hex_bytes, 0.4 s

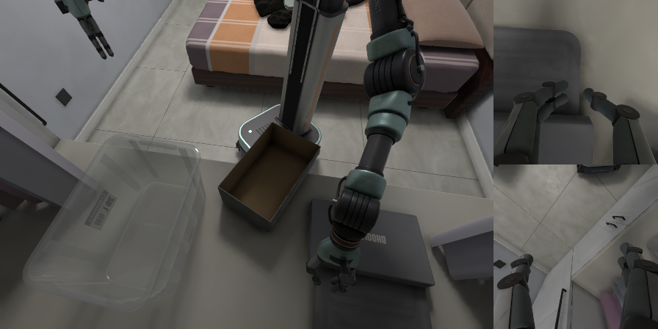R -502 417 728, 0 100 0, 57 0 -82, 126, tips 0 -75 146, 12 74 147, -12 74 147. L 179 638 34, -10 87 -49, -98 0 20, 22, tips 0 20 145, 12 -19 147, -12 -19 147. Camera 731, -3 86 51, 100 3 0

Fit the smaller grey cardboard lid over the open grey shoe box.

7FF80180080080080000080080080080080080080080080070A7EF946800800800D2C800800800800800800800800800
